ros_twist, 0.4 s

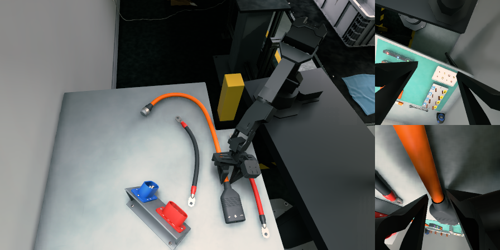R 426 -147 20, 33 44 -84, -94 12 -30, 32. L 301 470 300, 0 1 -100, -3 100 1, 66. Camera 651 110 835, -16 -53 -84, -97 25 2

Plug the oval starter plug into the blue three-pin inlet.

right_twist: {linear: {x: 0.007, y: 0.020, z: -0.004}, angular: {x: -0.03, y: 0.01, z: -0.02}}
right_gripper: {position: 0.017}
left_twist: {linear: {x: -0.001, y: 0.000, z: 0.000}, angular: {x: 0.00, y: 0.00, z: 0.00}}
left_gripper: {position: 0.066}
